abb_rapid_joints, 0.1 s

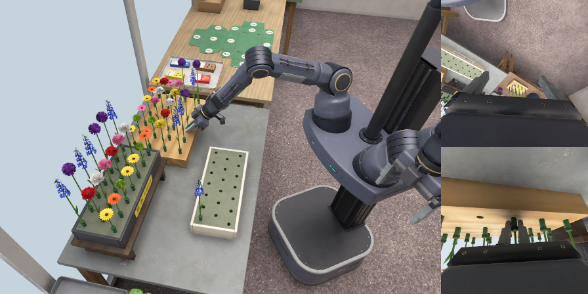R joints 1 68 -46 89 -40 -26 52, 602 -440 818, 64 -21 -74, 31 95 -1, 14. L joints -26 -22 -25 101 -29 88 -1, 301 369 1235, 19 0 -98, 0 100 0, 110. Torso joints 578. Base. Camera 865 609 1914, -25 -61 -75, -93 37 1
T_ROB_R: MoveAbsJ [0.9,67.7,-45.9,88.7,-40.2,-26.3,52.5], vmax, fine, tool0;
T_ROB_R: g_MoveTo 13.8;
T_ROB_L: MoveAbsJ [-26.4,-21.6,-24.8,100.6,-29.0,88.2,-1.5], vmax, fine, tool0;
T_ROB_L: g_MoveTo 110.0;
Set_torso [577.6];
Set_base [0.0,0.0,0.0];

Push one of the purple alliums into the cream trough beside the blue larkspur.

T_ROB_R: MoveAbsJ [0.9,67.3,-45.8,88.8,-40.4,-26.2,52.5], vmax, fine, tool0;
T_ROB_R: g_MoveTo 12.6;
Set_base [0.1,0.0,0.0];
